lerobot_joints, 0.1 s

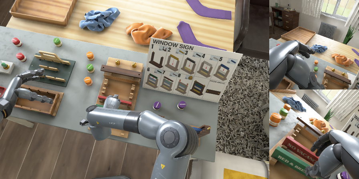R joints 99 49 -112 105 -135 67 -64, 577 -123 916, 19 -8 -98, 92 -33 21, 40, tips 17 18 124, 26 76 125, 6 73 125, -13 40 66. L joints 47 57 -14 113 -119 75 -96, 576 80 1222, 24 -70 -67, -94 -35 3, 96, tips 17 13 122, 29 -106 123, 6 -107 125, -18 -107 121. Torso joints 683. Base. Camera 293 -209 1858, 36 -3 -93, -8 -100 0
{"right_j1.pos": 99.3, "right_j2.pos": 48.5, "right_j3.pos": -112.1, "right_j4.pos": 104.9, "right_j5.pos": -134.9, "right_j6.pos": 67.1, "right_j7.pos": -63.7, "right_grip.pos": 41, "right_thumb_x.pos": 17.1, "right_thumb_y.pos": 18.2, "right_thumb_z.pos": 123.9, "right_index_x.pos": 26.1, "right_index_y.pos": 75.8, "right_index_z.pos": 125.2, "right_middle_x.pos": 5.6, "right_middle_y.pos": 72.6, "right_middle_z.pos": 124.9, "right_ring_x.pos": -13.1, "right_ring_y.pos": 40.4, "right_ring_z.pos": 66.3, "left_j1.pos": 46.8, "left_j2.pos": 56.9, "left_j3.pos": -13.5, "left_j4.pos": 113.0, "left_j5.pos": -118.7, "left_j6.pos": 75.1, "left_j7.pos": -95.6, "left_grip.pos": 100, "left_thumb_x.pos": 16.8, "left_thumb_y.pos": 12.6, "left_thumb_z.pos": 122.0, "left_index_x.pos": 29.1, "left_index_y.pos": -106.0, "left_index_z.pos": 123.5, "left_middle_x.pos": 5.6, "left_middle_y.pos": -106.9, "left_middle_z.pos": 124.6, "left_ring_x.pos": -18.0, "left_ring_y.pos": -107.0, "left_ring_z.pos": 121.0, "t1.pos": 683.2, "forward.pos": 0.0, "left.pos": 0.0, "turn_left.pos": 0.0}

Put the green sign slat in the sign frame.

{"right_j1.pos": 99.0, "right_j2.pos": 50.0, "right_j3.pos": -111.5, "right_j4.pos": 103.7, "right_j5.pos": -131.0, "right_j6.pos": 63.6, "right_j7.pos": -67.5, "right_grip.pos": 27, "right_thumb_x.pos": 17.1, "right_thumb_y.pos": 27.2, "right_thumb_z.pos": 123.9, "right_index_x.pos": 25.1, "right_index_y.pos": 68.8, "right_index_z.pos": 125.2, "right_middle_x.pos": 5.6, "right_middle_y.pos": 66.6, "right_middle_z.pos": 124.9, "right_ring_x.pos": -13.2, "right_ring_y.pos": 40.4, "right_ring_z.pos": 66.3, "left_j1.pos": 46.8, "left_j2.pos": 56.9, "left_j3.pos": -13.5, "left_j4.pos": 113.0, "left_j5.pos": -118.7, "left_j6.pos": 75.1, "left_j7.pos": -95.6, "left_grip.pos": 100, "left_thumb_x.pos": 16.8, "left_thumb_y.pos": 12.6, "left_thumb_z.pos": 122.0, "left_index_x.pos": 29.1, "left_index_y.pos": -105.9, "left_index_z.pos": 123.5, "left_middle_x.pos": 5.6, "left_middle_y.pos": -106.9, "left_middle_z.pos": 124.6, "left_ring_x.pos": -18.0, "left_ring_y.pos": -107.0, "left_ring_z.pos": 121.0, "t1.pos": 683.2, "forward.pos": -0.1, "left.pos": 0.0, "turn_left.pos": 0.0}
